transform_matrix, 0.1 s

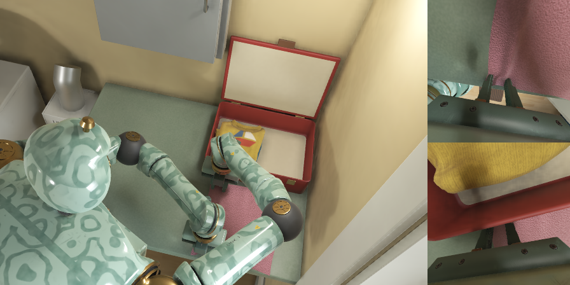R 520 -92 14, -1 -2 -100, 38 -92 1, 25. L 329 -177 14, 0 0 -100, 39 -92 0, 25. Base. Camera -27 -379 1114, 50 30 -81, 61 -79 8
right matrix: 0.923 0.384 -0.013 0.520 0.384 -0.923 -0.015 -0.092 -0.018 0.009 -1.000 0.014; gripper: 0.025
left matrix: 0.919 0.393 -0.002 0.329 0.393 -0.919 -0.005 -0.177 -0.003 0.004 -1.000 0.014; gripper: 0.025
base: 0.000 0.000 0.000

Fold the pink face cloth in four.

right matrix: 0.923 0.384 -0.020 0.521 0.384 -0.923 -0.021 -0.092 -0.026 0.012 -1.000 0.011; gripper: 0.021
left matrix: 0.919 0.393 -0.009 0.329 0.393 -0.919 0.001 -0.178 -0.007 -0.004 -1.000 0.010; gripper: 0.021
